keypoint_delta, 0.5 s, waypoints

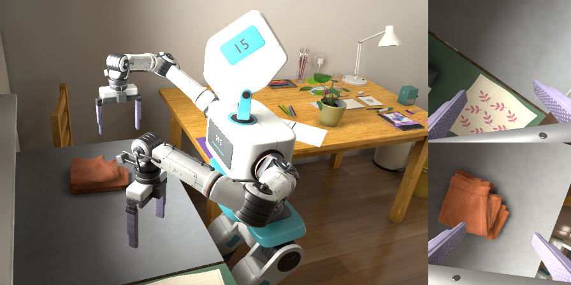R -297 743 1397, 0 100 0, 88 0 47, 128. L -122 781 894, 0 100 0, 40 0 92, 128. Base. Camera 1739, 4 49 87, 100 -8 0

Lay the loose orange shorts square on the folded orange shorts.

done
